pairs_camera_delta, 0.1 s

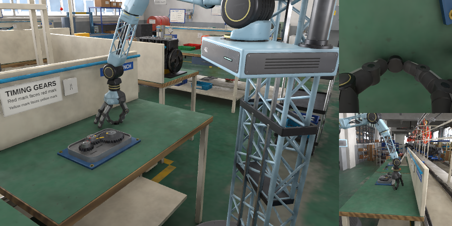R -298 39 1511, -2 93 35, -86 17 -49, 25, tips 0 -25 175, 30 102 173, 0 23 177, -30 105 171. Camera 1416, 2 -94 -35

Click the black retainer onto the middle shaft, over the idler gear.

position x=+0 y=-14 z=-6 rotation rx=-0.1 ry=+0.0 rz=+0.1 grip=-15 thumb thumb_x=+0 thumb_y=+8 thumb_z=-2 index index_x=+0 index_y=-6 index_z=+2 middle middle_x=+0 middle_y=-11 middle_z=-4 ring ring_x=+0 ring_y=-6 ring_z=+3
